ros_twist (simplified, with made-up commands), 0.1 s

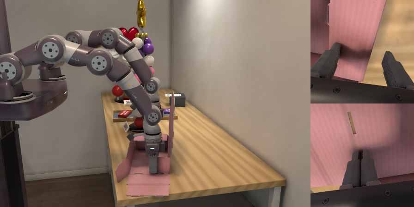R 543 -132 22, 0 0 -100, 2 100 0, 6. L 536 89 91, 0 -1 -100, -3 100 -1, 76. Base. Camera 584 -1220 572, -3 97 -25, 100 2 -1

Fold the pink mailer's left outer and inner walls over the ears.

right_twist: {linear: {x: 0.000, y: 0.000, z: 0.000}, angular: {x: 0.00, y: 0.00, z: 0.00}}
right_gripper: {position: 0.000}
left_twist: {linear: {x: -0.004, y: -0.007, z: -0.077}, angular: {x: 0.00, y: 0.00, z: 0.00}}
left_gripper: {position: 0.076}
cmd_vel: {linear: {x: 0.000, y: 0.000}, angular: {z: 0.00}}
